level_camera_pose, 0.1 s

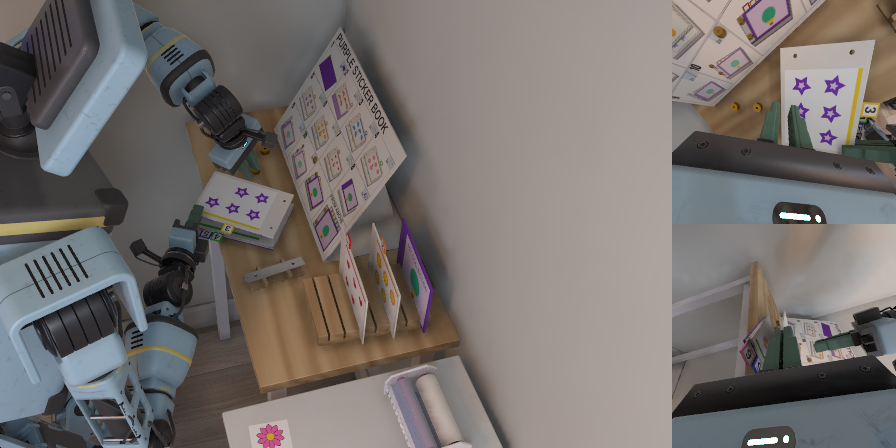R -232 1285 1209, 16 -1 99, 7 -100 -3, 2. L -126 1225 1278, 24 94 23, -51 33 -79, 13. Base. Camera 2154, 3 73 68, 100 -4 0
R442821552516499599507400497002 L469806570524594523449533421013 B500500500

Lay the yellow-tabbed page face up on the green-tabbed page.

R442822552516499599507400497000
